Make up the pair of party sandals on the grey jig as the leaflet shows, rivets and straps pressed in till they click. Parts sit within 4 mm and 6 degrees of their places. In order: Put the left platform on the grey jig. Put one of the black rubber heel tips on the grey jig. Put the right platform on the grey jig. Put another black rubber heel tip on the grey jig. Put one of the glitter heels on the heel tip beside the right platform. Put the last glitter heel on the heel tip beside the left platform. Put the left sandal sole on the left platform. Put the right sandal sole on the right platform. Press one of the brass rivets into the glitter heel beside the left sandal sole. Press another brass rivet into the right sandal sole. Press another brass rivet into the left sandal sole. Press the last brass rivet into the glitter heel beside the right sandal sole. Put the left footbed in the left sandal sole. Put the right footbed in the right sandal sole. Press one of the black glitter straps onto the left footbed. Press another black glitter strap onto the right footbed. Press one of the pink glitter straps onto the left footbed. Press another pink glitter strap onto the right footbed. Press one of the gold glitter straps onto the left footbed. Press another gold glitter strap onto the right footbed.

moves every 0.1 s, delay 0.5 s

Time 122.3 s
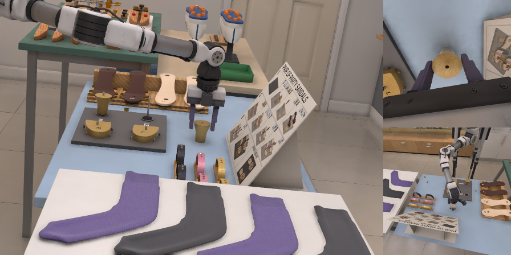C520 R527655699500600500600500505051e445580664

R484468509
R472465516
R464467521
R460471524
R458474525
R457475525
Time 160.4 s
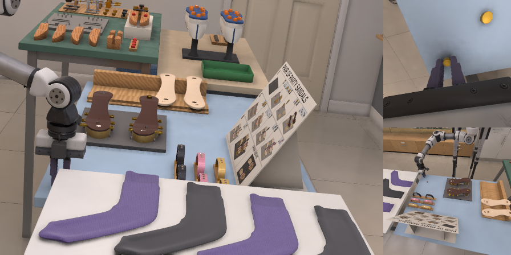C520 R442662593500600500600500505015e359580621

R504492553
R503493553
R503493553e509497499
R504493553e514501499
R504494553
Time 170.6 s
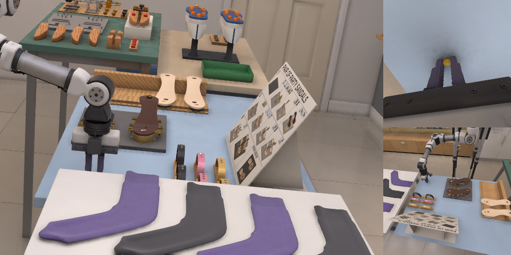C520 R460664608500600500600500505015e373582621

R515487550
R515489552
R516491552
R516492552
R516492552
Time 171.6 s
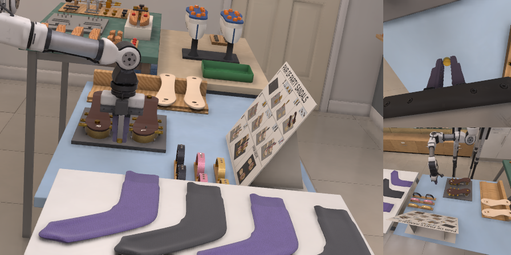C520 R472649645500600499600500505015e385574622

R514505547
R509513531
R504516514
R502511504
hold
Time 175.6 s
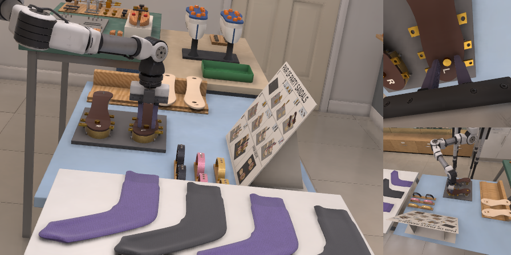C520 R485654687500600500600500505029e415578633

R490491494
R495499497
R499500499
R500500500
hold
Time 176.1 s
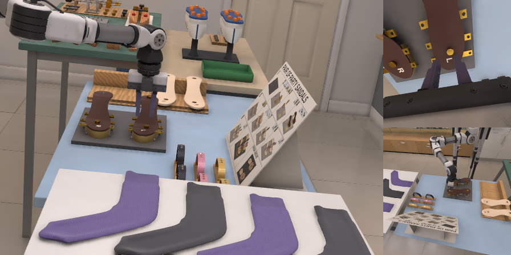C520 R483644685501600500600500505029e411572631

hold
B502497500
B506491500
B510485500
B515479500
B518473500
B521469500
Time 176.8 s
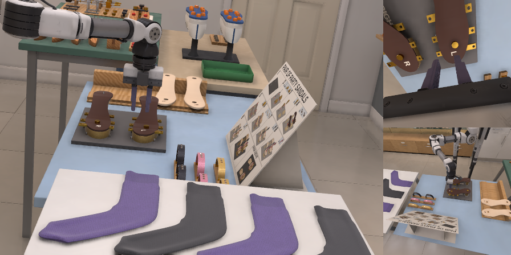C520 R480641684500600500600500505029e408572630

B524465500
B526462500
B527460500
B528460500
B528459500
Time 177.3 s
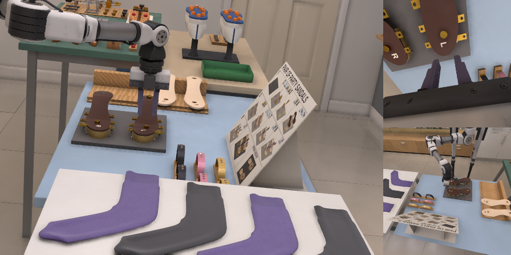C520 R486641675500600499600500505029e415572621

B527460500
B526462500
B524465500
B522468501
B519473501
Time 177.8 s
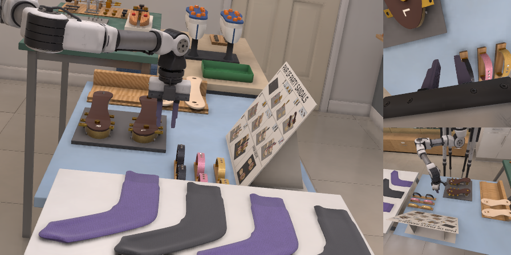C520 R502641655500600500600500505029e430572601

B515478500
B511483499
B507489500
hold
hold
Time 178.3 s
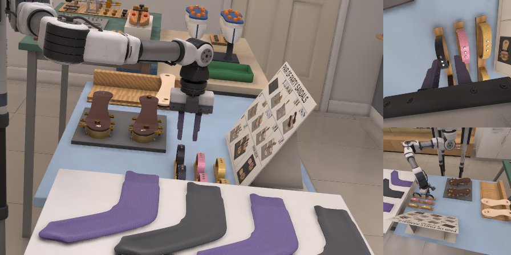C520 R516641636500600500600500505029e444572582

R500499501500500500500
hold
hold
hold
hold
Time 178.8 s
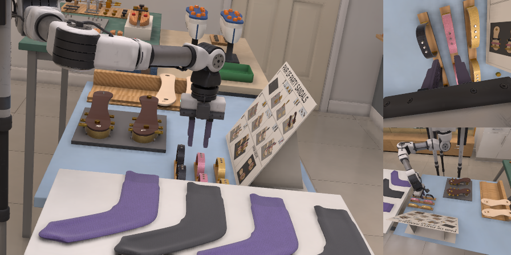C520 R522641628500600500600500505029e450572574

R501494496500506500500
R503490491499513500500
R506490486499522500500
R508494482499530500503
R509498479499534499500
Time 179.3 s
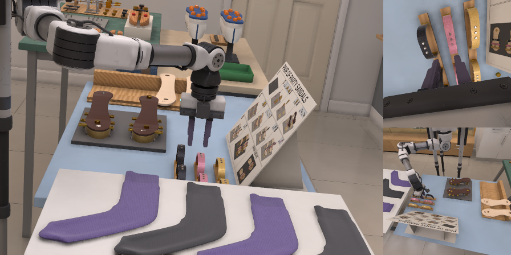C520 R522641628500600500600500505029e450572574

R510500479498535499500
R511501481498535499500
R512502482498535499500
R512503482499534498500
R512504483499534498500
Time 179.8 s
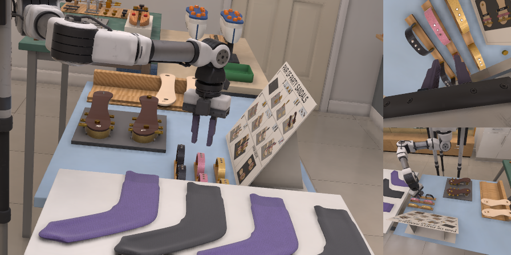C520 R525637621500600498594500467029e449569574

R513504484498535498500e506504503
R514504485498535498500e508504504
R515504486498534498500e508505504
R515504487498534498500e509503505
R516505488499534497500
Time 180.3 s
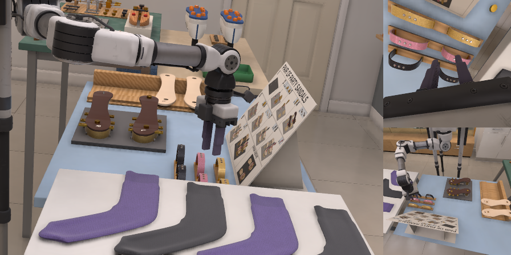C520 R531638611500600495554496416032e450569574

R516505488499535497500
R517503488498535497500
R518504489498534497500
R518505491498534496500
R518506491498535496500
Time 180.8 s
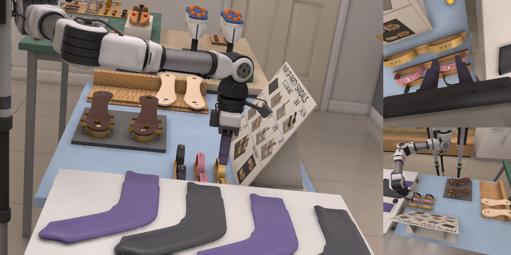C520 R539641603499600492492492401032e454571576

R519506492498535496500
R520506492498534496500
R521507493498534495500
R521510494498534495500
R521516495498532496500
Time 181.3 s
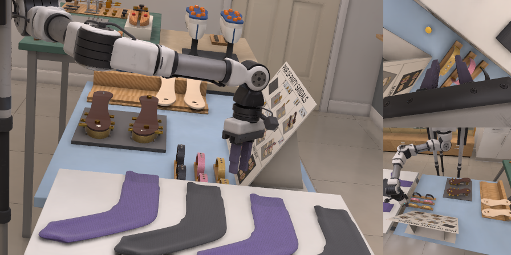C520 R548643597499599489432492427032e461572580

R519522496498528496500
R511524498499517497500
R503522500
R500512500
R500504500
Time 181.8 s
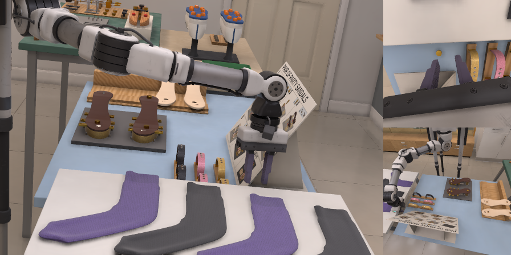C520 R559648593499599486401497483032e470576587

hold
R500500500
R500501501
R501509503
R502518505
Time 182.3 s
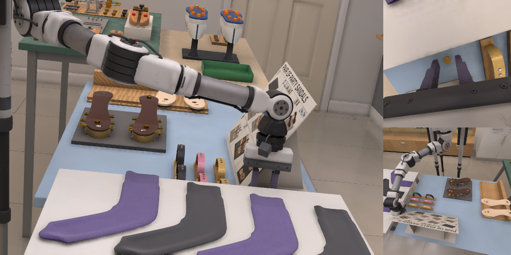C520 R563657592499599485400500504032e475582593

R502520504
R501516502
R500509501
hold
R500505500500500500475
hold
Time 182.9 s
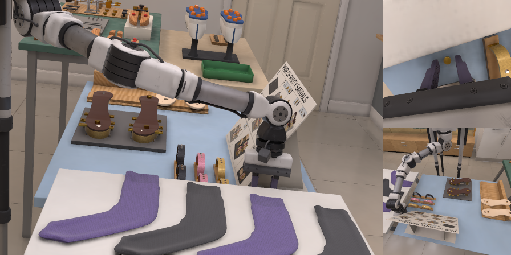C520 R564662593499599485400500504032e476584594

hold
hold
hold
hold
hold
hold
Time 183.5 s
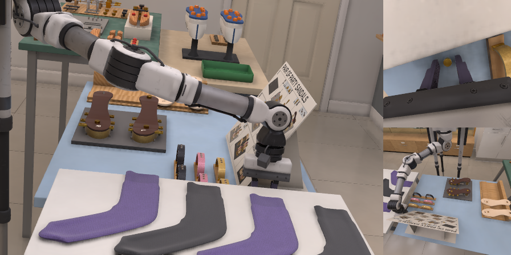C520 R564665593499599485400500504032e477586595

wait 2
R501493500
R501480500
R500465500
R499457500
R500454500
R498456503500499501500
R487464515501494501500
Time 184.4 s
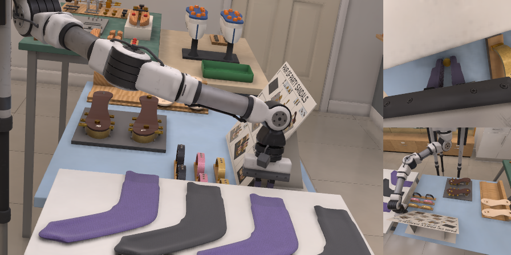C520 R564664593499599485400500504015e476585594

R475475528501488501500e481488482
R467485536501484501500
R464492541502483501500
R462496543502482502500
R462497543502482502500
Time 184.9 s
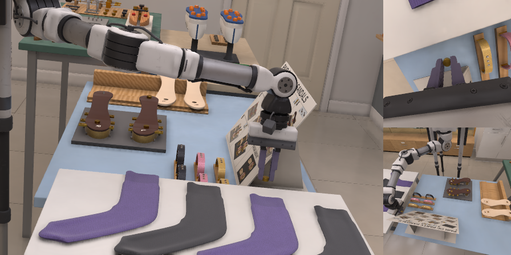C520 R564642594499599485400500503015e475573591

R462498543502482501500
R461499542502482501500
R461500542501482501500
R462500543501481501500
R462500543502481501500
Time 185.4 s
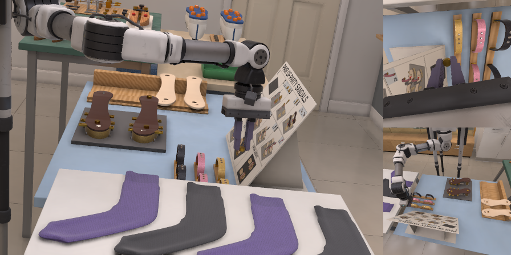C520 R547634613502599487403499475015e464568582

R461501543502482500500
R461501543501482500500
R462500543501482500500
R462500543501482500500e513503509
R461501542501482500500e516503512
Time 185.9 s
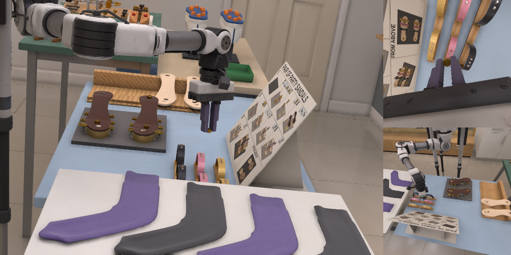C520 R526633637505599490417499444015e459566579

R461501542501482500500e520502516
R462500542500482500500e525501520
R461500542500482500500
R461500542501482500500
R461501542501482499500
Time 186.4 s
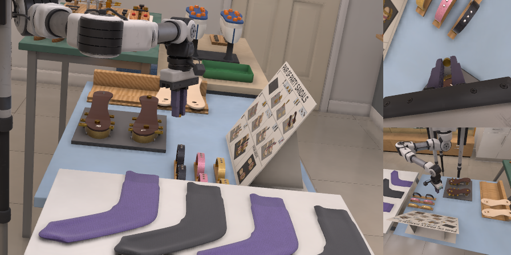C520 R506633660508600494440500420015e463566582

R461501542500482499500
R461501542500482499500
R462502543500482499500
R461503543500482499500
R460504541500482499500e523507569
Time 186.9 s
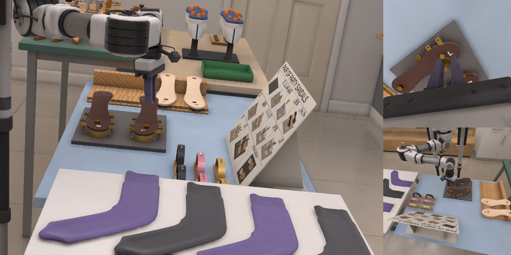C520 R485633683510599498471501404015e477566594

R460506539500483499500e517507569
R463509537500484499500e510506568
R473512527500488499500
R485513516500493499500
R494509507
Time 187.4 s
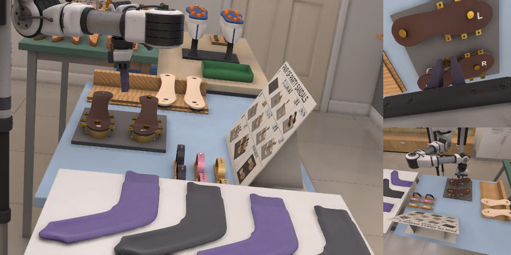C520 R464634707513599501505500400015e495566625

hold
hold
hold
R500501498
R501502497
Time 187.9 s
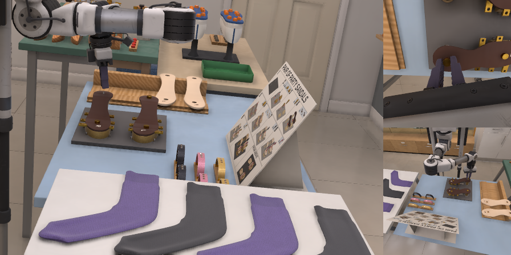C520 R448639723515599504530499404015e501569655

R501502498
R500502499
R500503500
R500504500
R500504500
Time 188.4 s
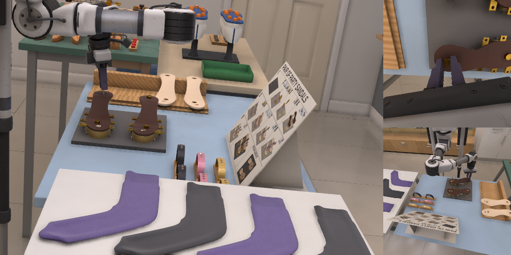C520 R448640723514599504530499405015e501570656

R500504500
R500504500
R500506500
R500508500
R501510500
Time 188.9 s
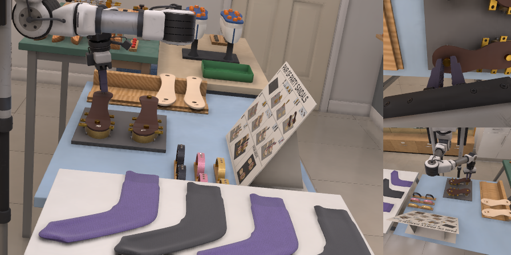C520 R448642723514599504530499405015e501571655

hold
hold
R500505500500500500500
hold
hold
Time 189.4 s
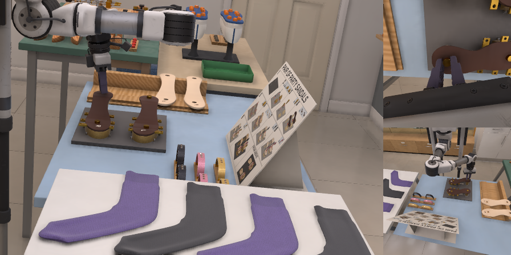C520 R448643723515599504530500405015e501571656

R500501500
R500496500
R501492500
R500491499
R500494500
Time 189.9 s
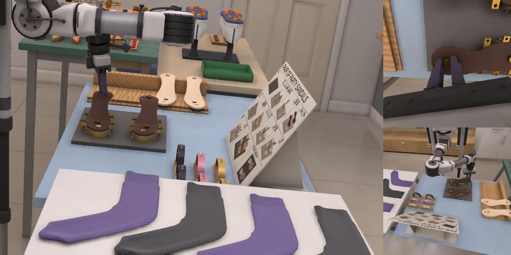C520 R448644723515599505530500405015e501572656

hold
hold
hold
R501502501
R501503502
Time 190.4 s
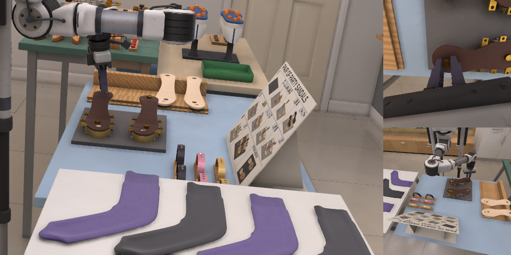C520 R448641723515599505530500405015e501570655

R501504501
R500504500
R500504500
R500504500
R500505500
R500505500
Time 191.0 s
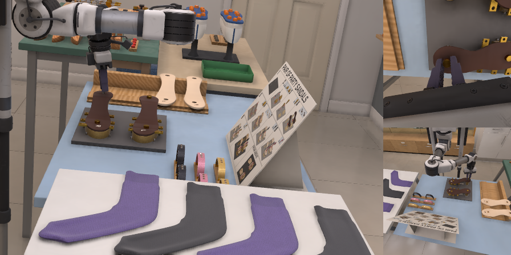C520 R448641724515599504530500405015e501570655

R500505500
R500507500
hold
hold
R500502500
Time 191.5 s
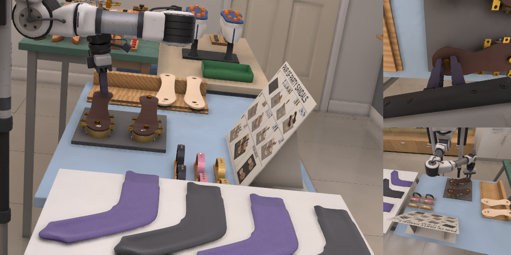C520 R448643723515599505530500405015e501572656

R500499500
R500498500
hold
hold
hold
hold
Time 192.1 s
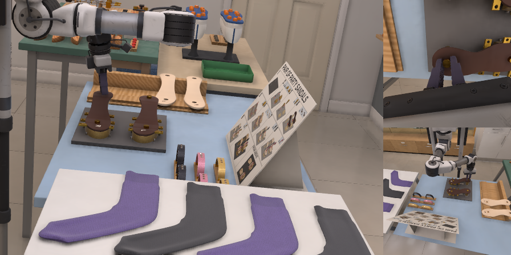C520 R448644724515599505530500405015e501572656

R500499500
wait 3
R500496500
R500492500
R500494500
hold
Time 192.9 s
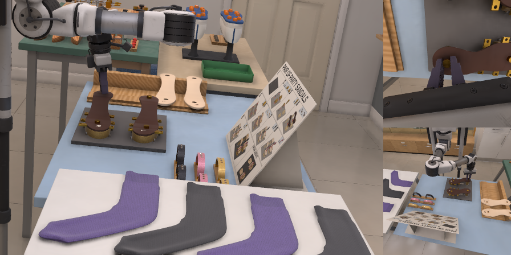C520 R448643724515599504530500405015e501571656

hold
R500501500
R501502500
R501503500
R500503500
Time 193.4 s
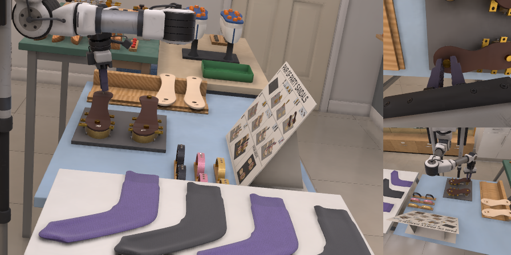C520 R448641724515599505530500405015e501570655

R500504500
R500505500
R500505500
R500505500
R500506500
R500507500
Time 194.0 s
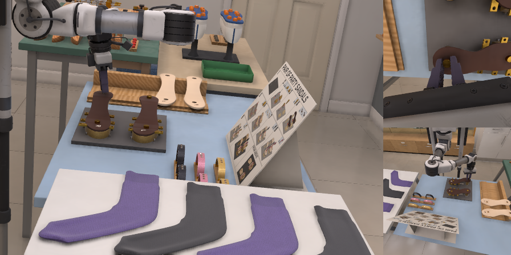C520 R448642723515599504530500405015e501571655

R500508500
hold
hold
R500503500
R500499500
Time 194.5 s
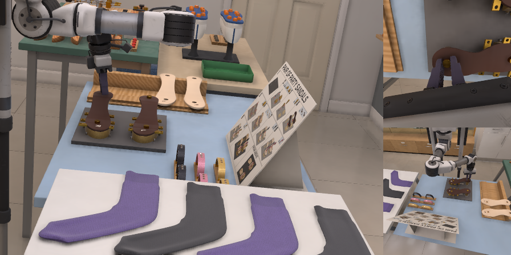C520 R448644724515599505530500405015e501572656

R500498500
hold
hold
hold
hold
R500499500
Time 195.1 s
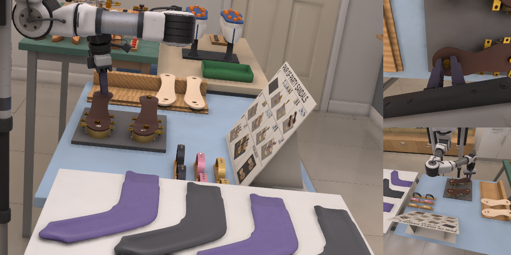C520 R448644724515599505530500405015e501572656

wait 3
R500496500
R500492500
R500494500
hold
hold
